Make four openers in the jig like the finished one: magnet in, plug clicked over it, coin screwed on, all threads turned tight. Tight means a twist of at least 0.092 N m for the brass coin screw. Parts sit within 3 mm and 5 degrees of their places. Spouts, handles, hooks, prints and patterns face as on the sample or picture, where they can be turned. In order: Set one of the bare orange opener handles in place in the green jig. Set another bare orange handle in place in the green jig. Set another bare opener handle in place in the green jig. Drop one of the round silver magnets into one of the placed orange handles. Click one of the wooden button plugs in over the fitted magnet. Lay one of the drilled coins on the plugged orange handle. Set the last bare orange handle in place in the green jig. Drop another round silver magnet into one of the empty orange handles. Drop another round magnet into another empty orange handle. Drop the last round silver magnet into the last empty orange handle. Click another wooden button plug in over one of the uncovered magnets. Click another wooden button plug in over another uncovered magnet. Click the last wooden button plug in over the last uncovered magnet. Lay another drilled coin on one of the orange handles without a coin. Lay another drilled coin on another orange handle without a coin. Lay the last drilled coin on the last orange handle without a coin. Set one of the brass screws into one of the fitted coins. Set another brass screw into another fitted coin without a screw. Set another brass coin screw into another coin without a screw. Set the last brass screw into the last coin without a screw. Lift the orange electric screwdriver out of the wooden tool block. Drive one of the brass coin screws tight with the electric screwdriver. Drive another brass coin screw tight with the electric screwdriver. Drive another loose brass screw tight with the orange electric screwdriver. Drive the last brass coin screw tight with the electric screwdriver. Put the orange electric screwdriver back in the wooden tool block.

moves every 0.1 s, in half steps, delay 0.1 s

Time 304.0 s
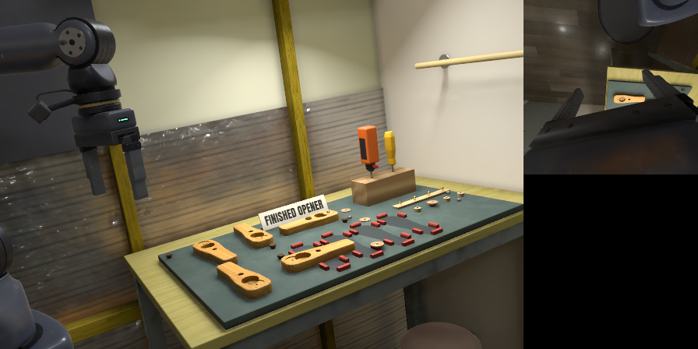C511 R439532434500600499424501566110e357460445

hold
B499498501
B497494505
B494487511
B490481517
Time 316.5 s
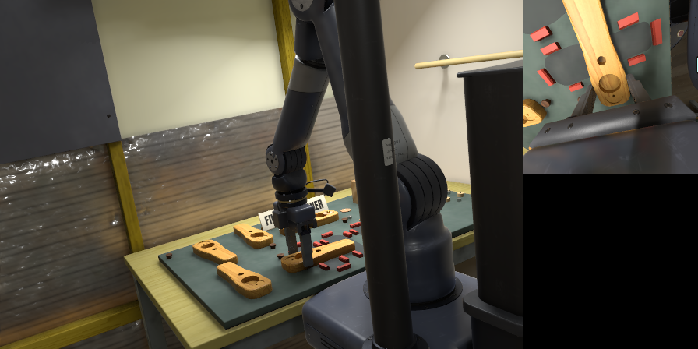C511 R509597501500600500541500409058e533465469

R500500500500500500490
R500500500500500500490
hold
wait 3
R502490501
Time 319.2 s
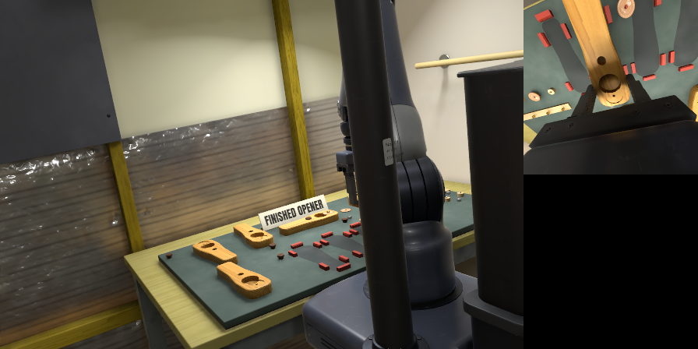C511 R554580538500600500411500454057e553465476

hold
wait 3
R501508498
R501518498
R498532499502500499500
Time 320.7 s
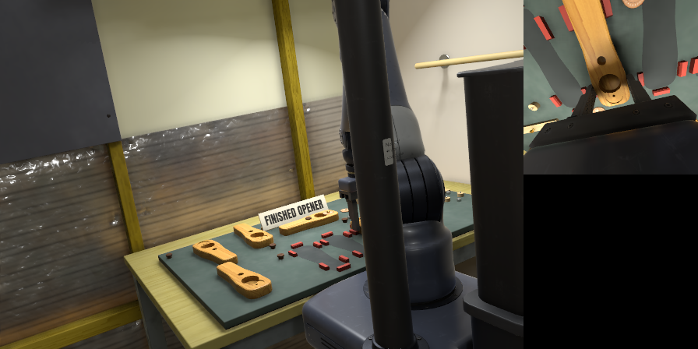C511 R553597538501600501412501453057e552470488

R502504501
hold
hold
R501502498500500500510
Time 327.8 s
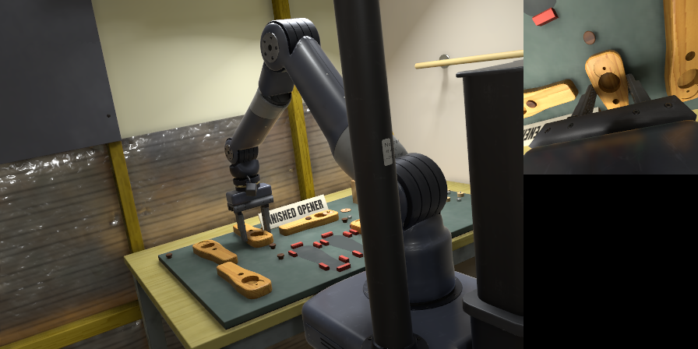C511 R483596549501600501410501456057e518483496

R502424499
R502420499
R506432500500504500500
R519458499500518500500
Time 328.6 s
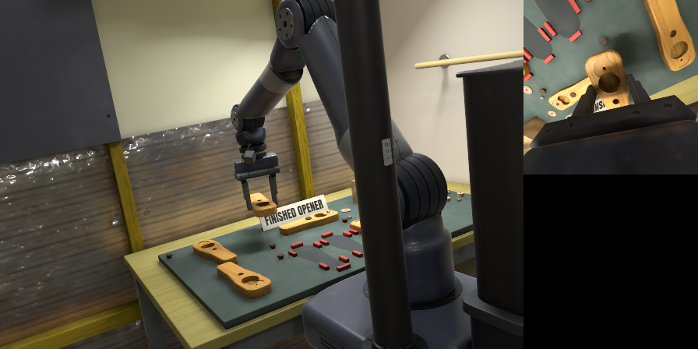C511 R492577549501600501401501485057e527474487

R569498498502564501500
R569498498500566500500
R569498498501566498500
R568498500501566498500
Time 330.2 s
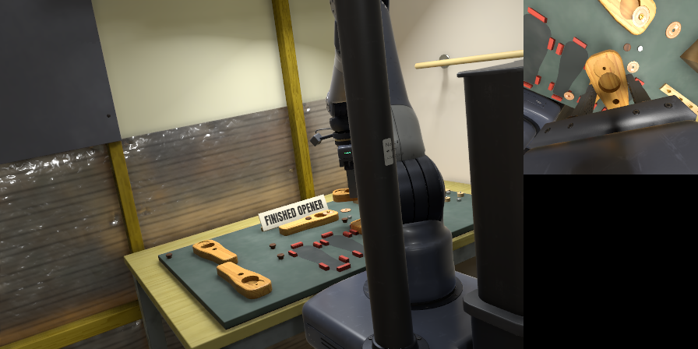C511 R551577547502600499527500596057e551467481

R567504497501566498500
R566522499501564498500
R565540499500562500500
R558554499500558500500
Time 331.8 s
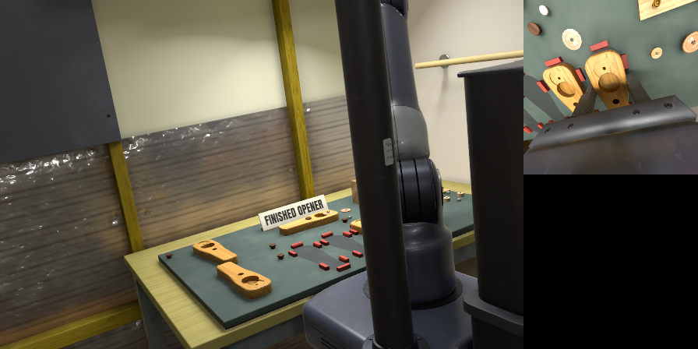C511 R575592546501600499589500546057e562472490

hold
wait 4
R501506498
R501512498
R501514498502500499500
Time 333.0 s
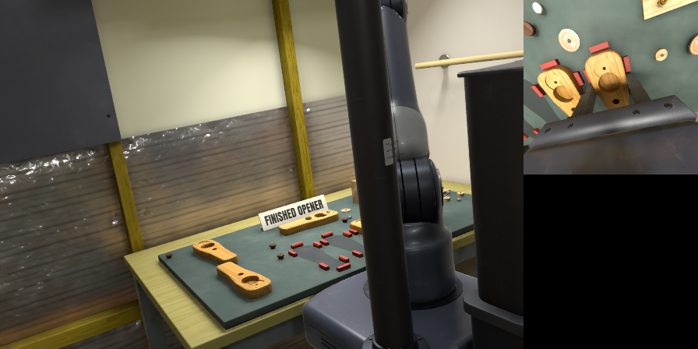C511 R575596546501600500589499546057e562473493

R501506498
hold
hold
R500500500500500500510
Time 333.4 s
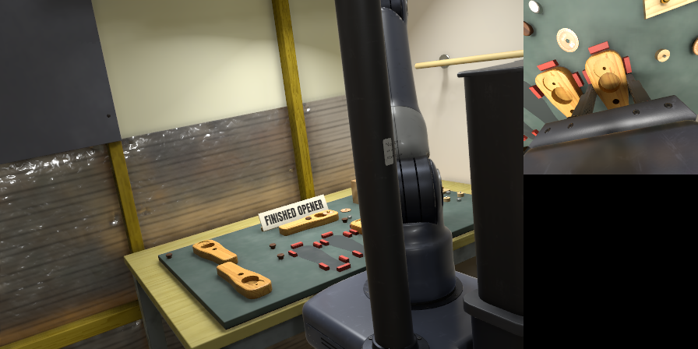C511 R575597546501600499589500546057e563474494

R500500500500500500509
hold
R501500498
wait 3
R500486500
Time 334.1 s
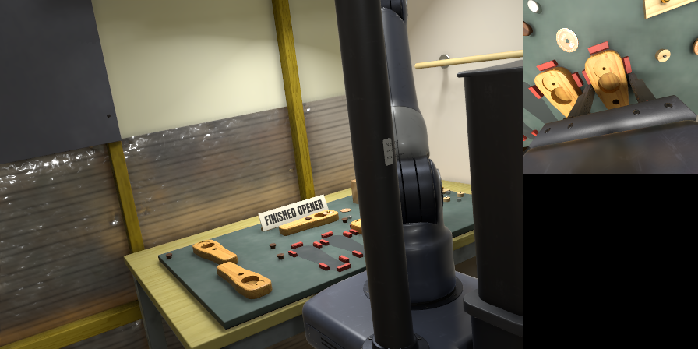C511 R575597546501600499589500546066e563474494

R498472499
R494460498500496500500
R488456497500490500500
R466470497500474500500
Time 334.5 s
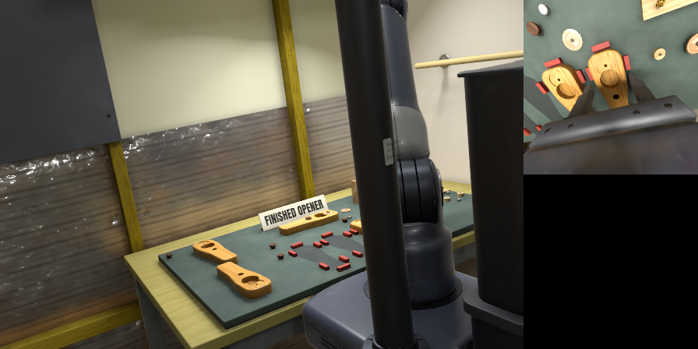C511 R574592546501600499588500547066e562472490

R441488494500456500500
R425498494500444500500
R419500493500438500506
R417500492500436500500
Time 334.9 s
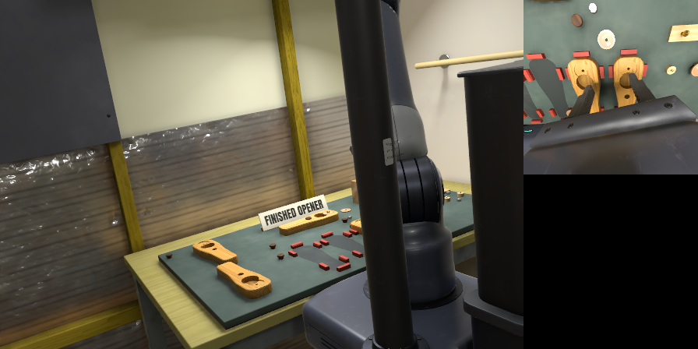C511 R563588545501600500570499571066e556470487

R415500493500436500500
R417500494499436502500
R415500493499434502500
R415500491500436500500
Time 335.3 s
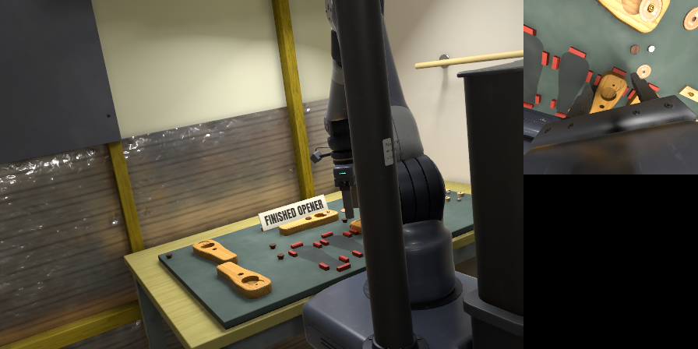C511 R544588544502600500528500596072e548469486

R417500492500438500500
R415498493499436502500
R417498494499436502500
R417500492499436502500
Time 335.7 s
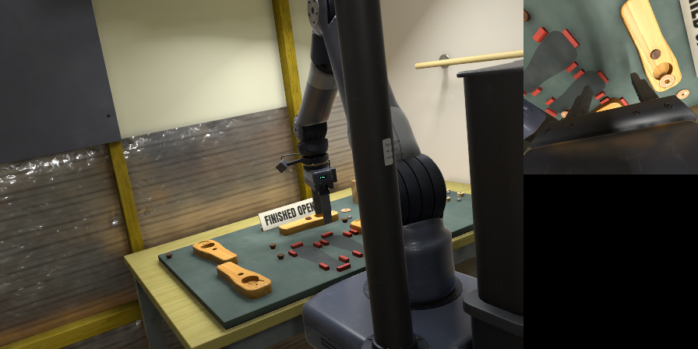C511 R525588543502600500479500598072e540470486

R415500491499436502500
R417500492499438502500
R417498494500436500500
R417498494500434500500
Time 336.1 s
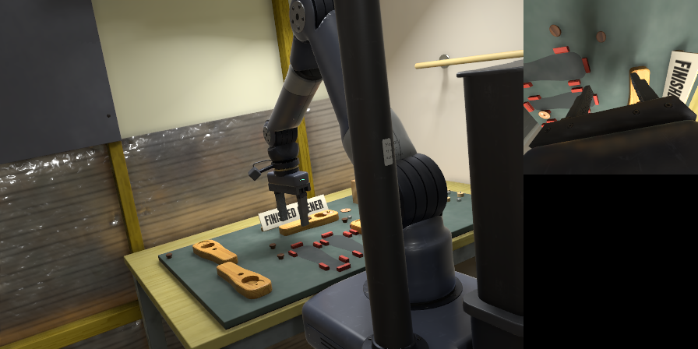C511 R507588542501600501435500576072e532472487

R419500493499436502500
R419500493498438501500
R415498491498436499500
R415500491499434502500
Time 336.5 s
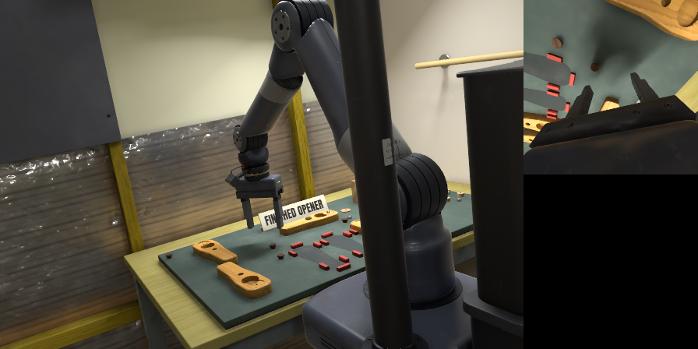C511 R488588541501600500407501536072e523476488

R417500492499436502500
R419498494499438502500
R417498494499436502500
R423500494499438502500
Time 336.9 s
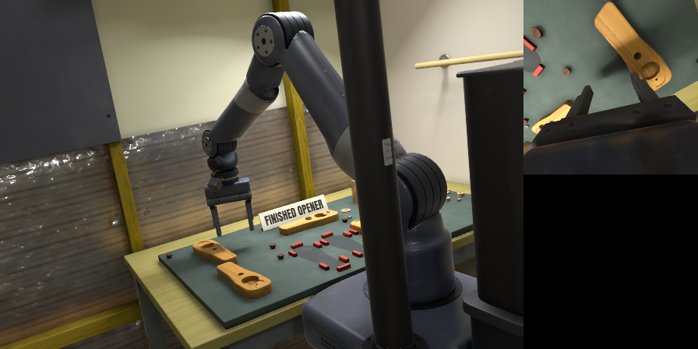C511 R469588540501600500401501487072e513481489

R429500493499444502500
R452498495499462502500
R476498496502480501500
R492498498502492501500
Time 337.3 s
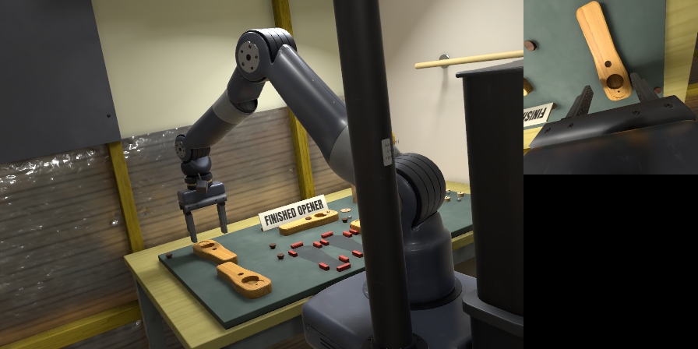C511 R454589540501600500414500450072e505486490

hold
hold
hold
hold
hold
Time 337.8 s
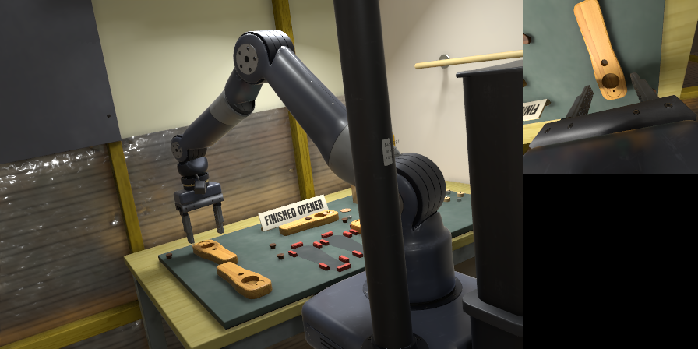C511 R453589540501600501415501447072e505487489

R506498500
hold
hold
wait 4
R502502499
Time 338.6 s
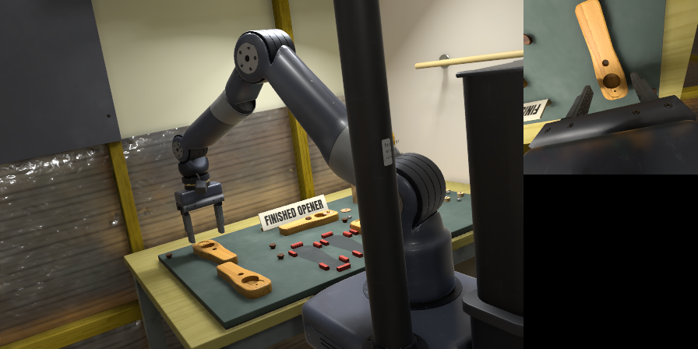C511 R453588540501600501415501447072e505486489

R502510501
R502522501
R502530501
R502528499
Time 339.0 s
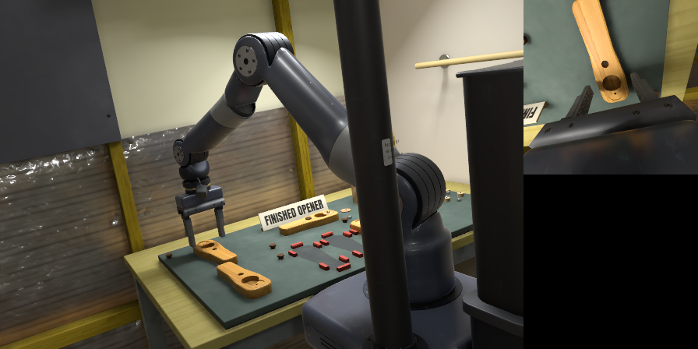C511 R453592540501600501415501447072e504488490

R502520499
R502510499
R502506499
R502504499
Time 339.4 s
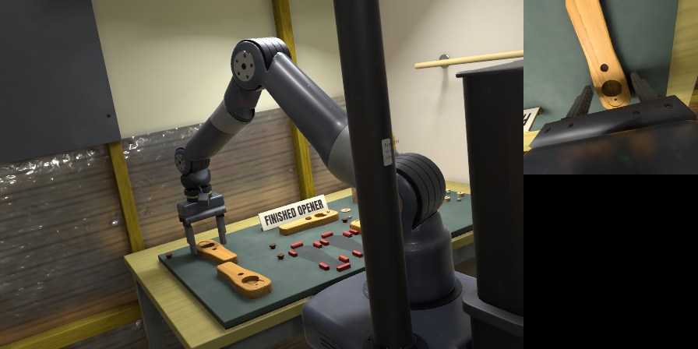C511 R453596540501600501415501447072e503490492

hold
hold
hold
R502498501499500502460
R502498501499500502460
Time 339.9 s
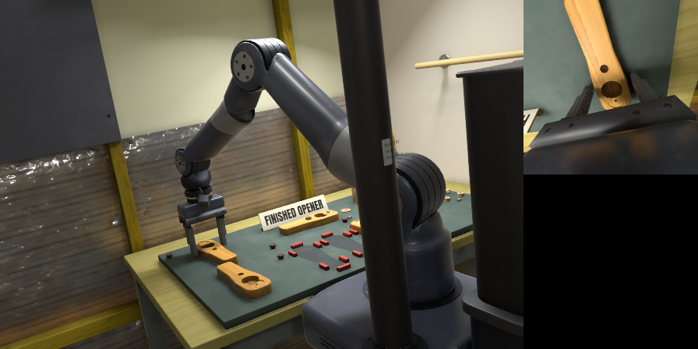C511 R453597540500600500415501447072e503490492

R502498499500500500460
R502498499500500500460
R502500499500500500490
R502500499500500500490
R502498499500500500490
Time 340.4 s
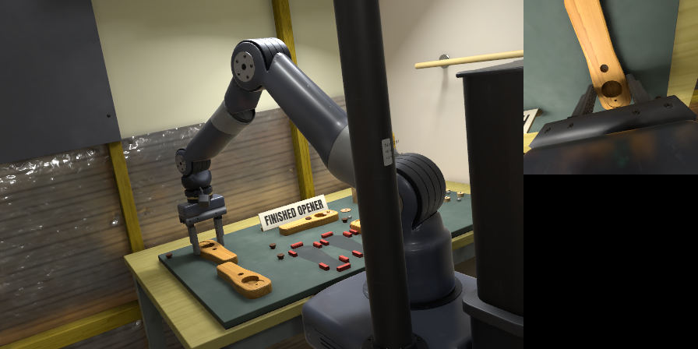C511 R453597540500600500415500447057e503490492

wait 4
R502486501
R502474499
R509464496
R523462492
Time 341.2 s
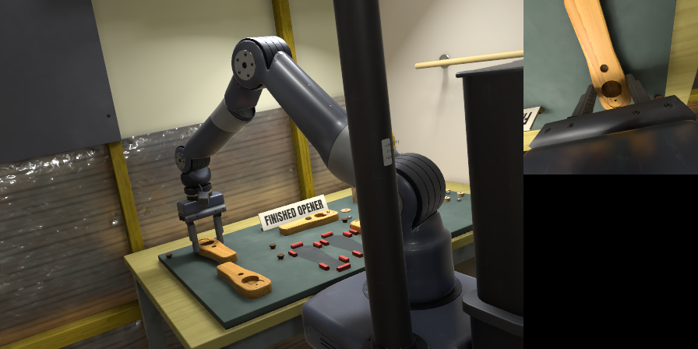C511 R453594540500600500415500447057e504489491

R550474483500502500500
R576488473
R590496466500504500500
R597498464
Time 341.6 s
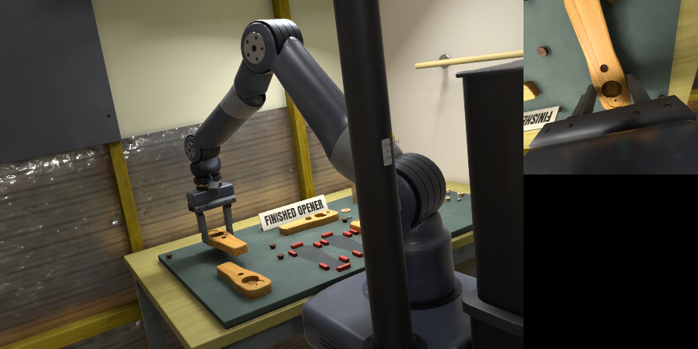C511 R463589536500600501415500447057e511481487

R599498465501504498500
R599498465
R599498463498504499500
R597498464498504499500
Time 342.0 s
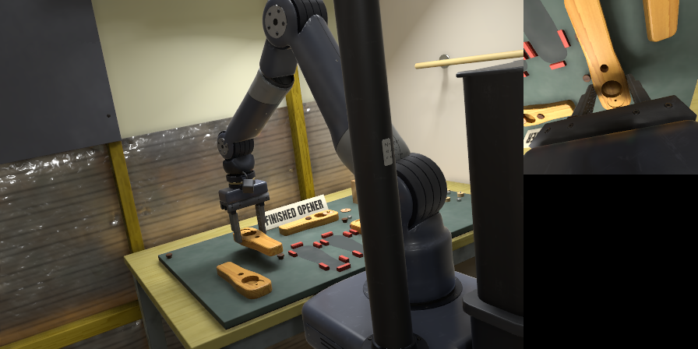C511 R484589528500600501414501450057e522472481

R599498465500504500500
R594500466
R587500468501502498500
R571502474499504498500
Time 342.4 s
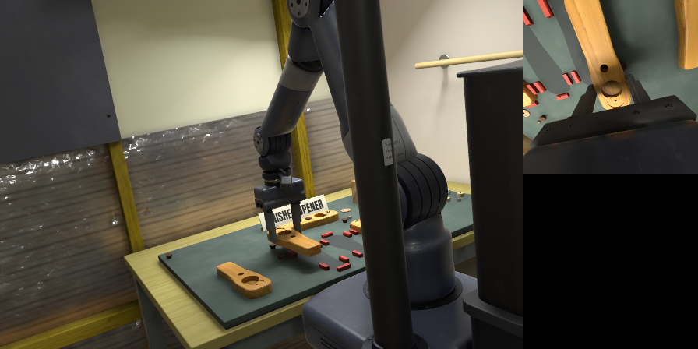C511 R505590519499600501412500452057e534466474

R543508485
R521514493
R507510498
hold
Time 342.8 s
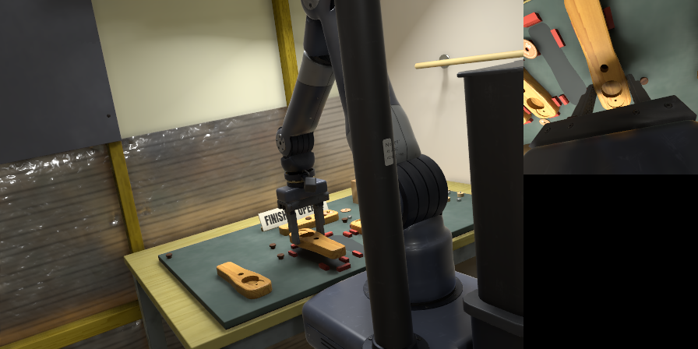C511 R515591515500600500411500454057e538465472

R500500500
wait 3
R500500500
R498500499
hold
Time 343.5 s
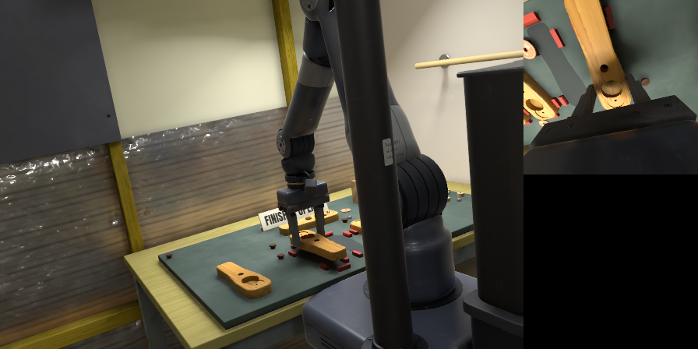C511 R515592515500600500411500453057e538465472

hold
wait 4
R502506501
R502514501502500501500
R502514501
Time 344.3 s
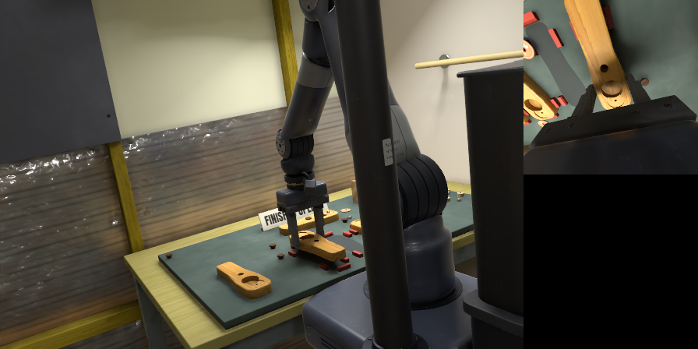C511 R515593515500600500411500453057e537465473

R501512498
R501512498
R502512499
R502508501
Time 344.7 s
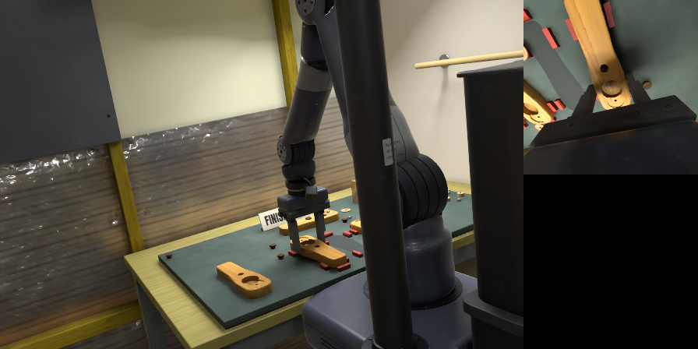C511 R515596515500600501412501453057e536466475

R500504500
R500502500
hold
hold
R502502501500500500510
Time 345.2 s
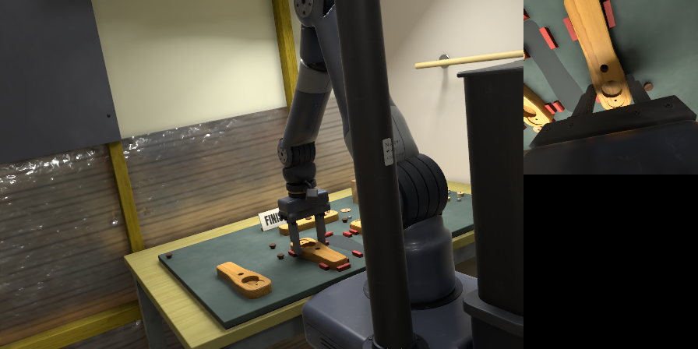C511 R515597515500600500412500453057e536467476

R502502501500500500509
hold
hold
hold
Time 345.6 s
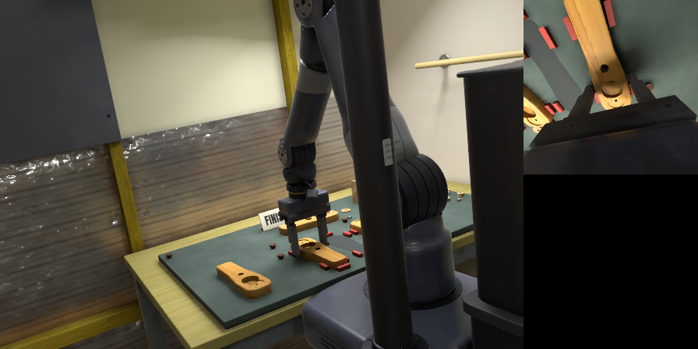C511 R515597515500600500412500453066e535467477

hold
R501486498
R502470501
R506462510502502501500
R515464523500506500460
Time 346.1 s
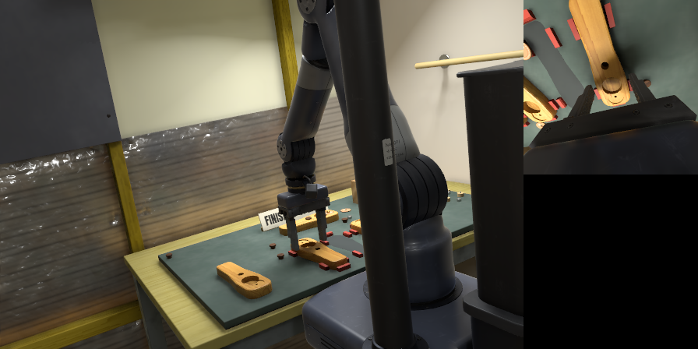C511 R515593516500600501411500454066e537466474

R530478550500514500460
R546492577500522500460
R556500592500526500463
R557500594500526500500
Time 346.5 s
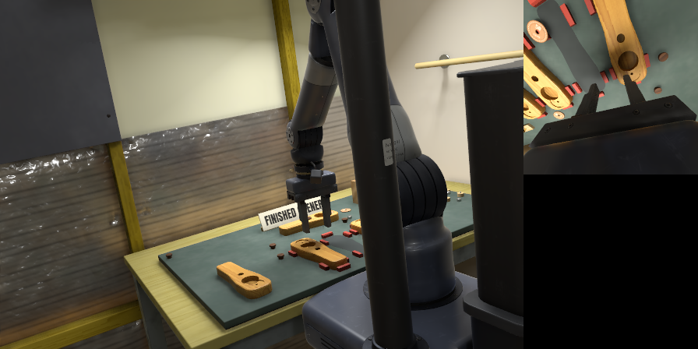C511 R523589528500600501406500465043e541466476

R559500597500528500500
R559500597501528498500
R559500597501528498500
R555500594502526499500
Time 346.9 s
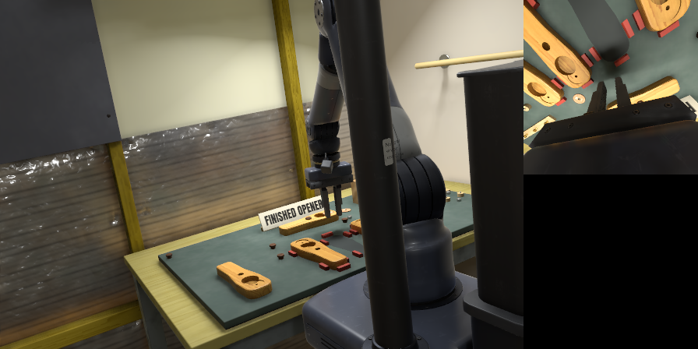C511 R536589549500600500401500485019e544471488

R551500586502524501500
R545502572500520500500
R529510545501514498500
R513516520
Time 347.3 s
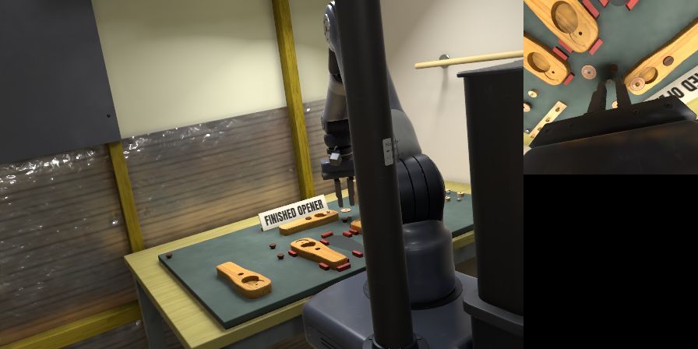C511 R547590566500600500400500502019e549478500

R503510505502502501500
hold
hold
hold
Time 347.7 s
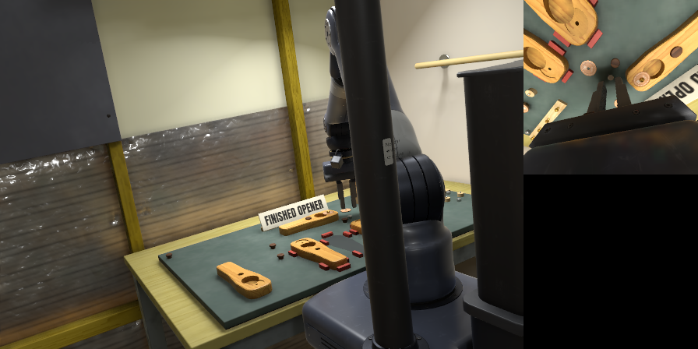C511 R548592568500600501400500504019e550480503

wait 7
R501506498
R499514498
R499524498
R501528498
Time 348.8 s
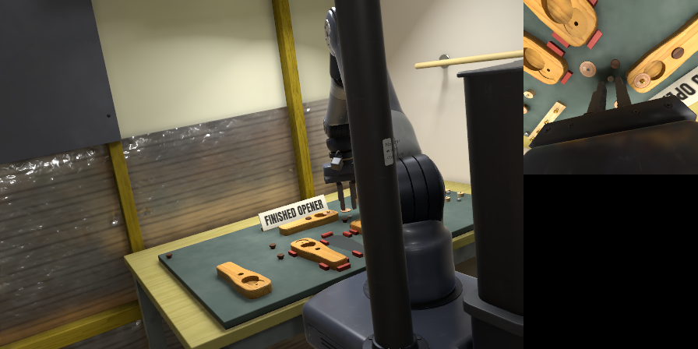C511 R548593568500600501400500504019e550480503

R501522498
R501510498
R501504498
R501504498
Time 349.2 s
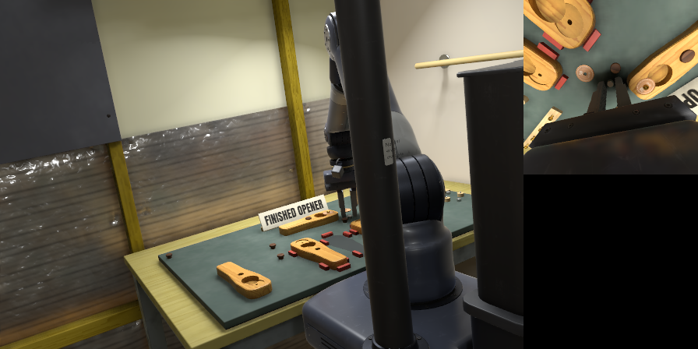C511 R548598568500600501400500504019e549482506

hold
hold
hold
R500498500500500500489
hold
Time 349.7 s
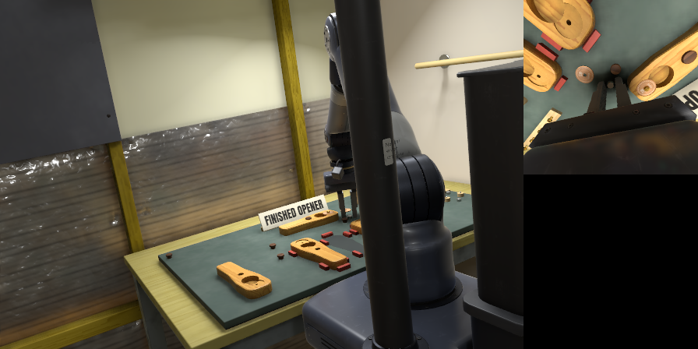C511 R548599567500600501400500504019e549483506

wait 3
R501498498500500500497
R501498498500500500497
R501498498500500500497
R501500498500500500497
R502500499500500500497
R502500499500500500497
R501498498500500500497
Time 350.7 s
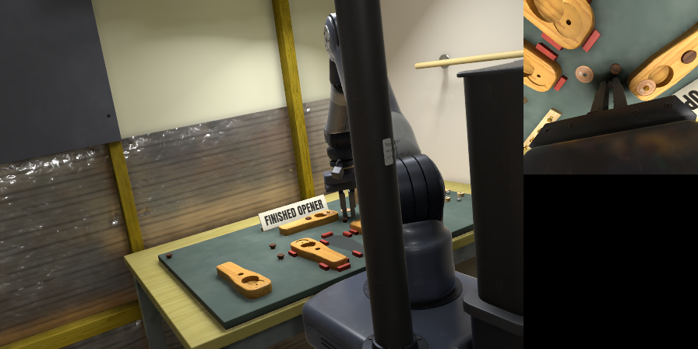C511 R548599568500600500400500504011e549483506

R501496498500500500497
R501488498500500500497
R501476498500500500497
R497452495500500500497
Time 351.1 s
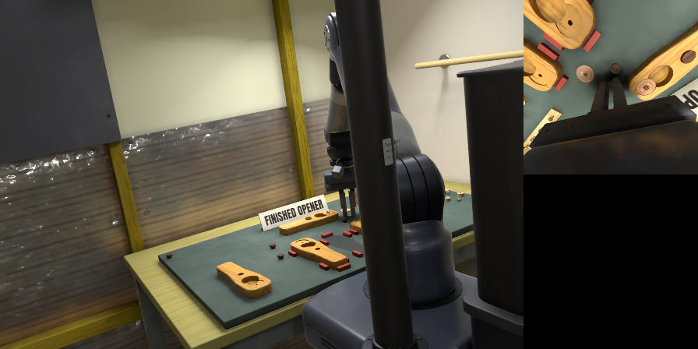C511 R548598567501600500400500504011e550482505

R495434488500500500497
R485444463500500500497
R474466437500500500497
R464484420500500500497
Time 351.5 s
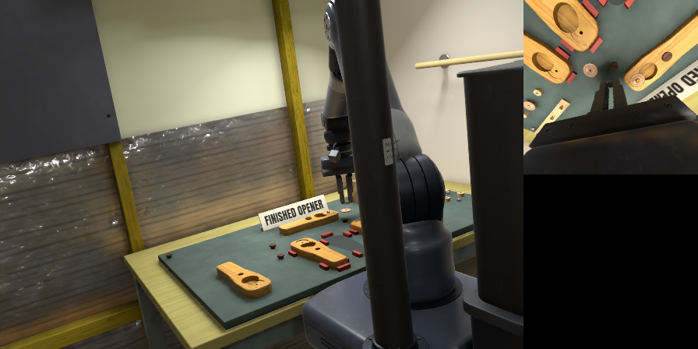C511 R546586564501600500400501504011e549476497

R460494410
R459498408
R457500405
R459500406
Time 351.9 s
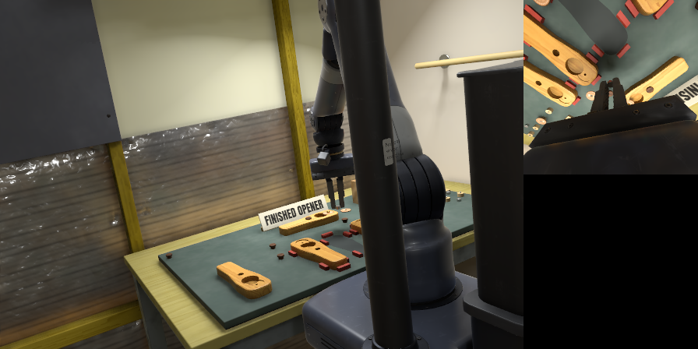C511 R537585545501600501400501504011e546469484

R459498406
R459498408
R459500406
R461500413
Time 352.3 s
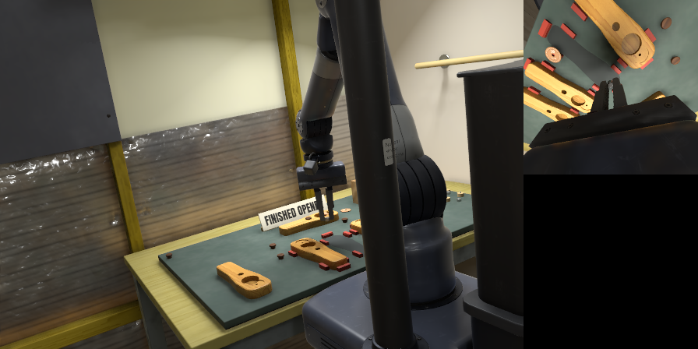C511 R527585525501600501400501504011e544464471

R465500422
R477500448
R488500474
R496498491
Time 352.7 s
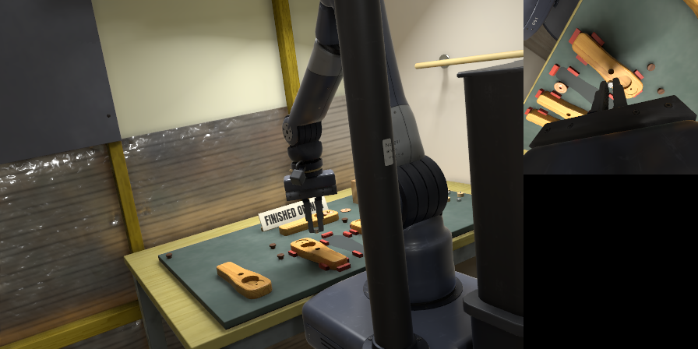C511 R519585509501600501400501504011e544461461

hold
R502500501
hold
hold
hold
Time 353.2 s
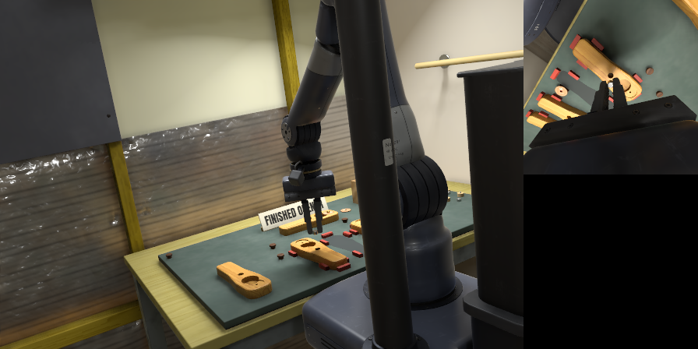C511 R519585508500600500400500504011e544461460

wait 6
R502506501
R502514501
R500526500
R500536500
R502532501
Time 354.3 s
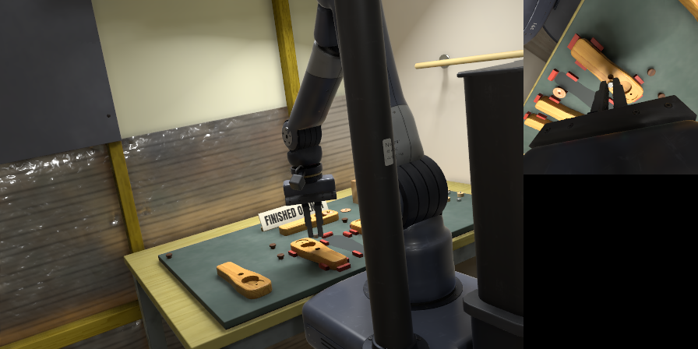C511 R519588508500600500400500504011e542462463

R502522501
R500514500
R500510500
R502506501
